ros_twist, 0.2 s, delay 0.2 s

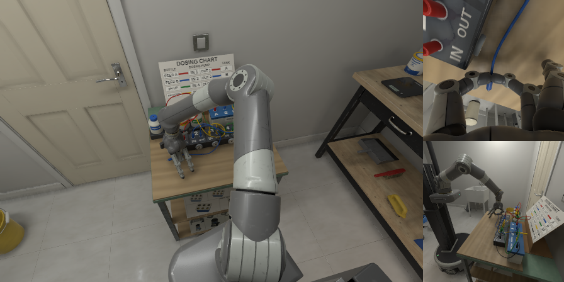R 627 6 805, -1 7 -100, -98 -19 0, 0, tips 0 -16 159, 30 105 171, 0 5 160, -30 113 167. Base. Head -28 50. Camera 8 121 1665, 57 -30 -77, -46 -89 0

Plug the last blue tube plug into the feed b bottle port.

twist: {linear: {x: 0.014, y: 0.003, z: 0.024}, angular: {x: -0.11, y: -0.02, z: 0.04}}
gripper: {position: 0.000}
thumb: {thumb_x: 0.000, thumb_y: 0.006, thumb_z: -0.007}
index: {index_x: 0.000, index_y: -0.006, index_z: 0.008}
middle: {middle_x: 0.000, middle_y: -0.005, middle_z: -0.002}
ring: {ring_x: 0.000, ring_y: -0.020, ring_z: 0.009}
cmd_vel: {linear: {x: 0.000, y: 0.000}, angular: {z: 0.00}}
head: {pan: 0.00, tilt: 0.00}
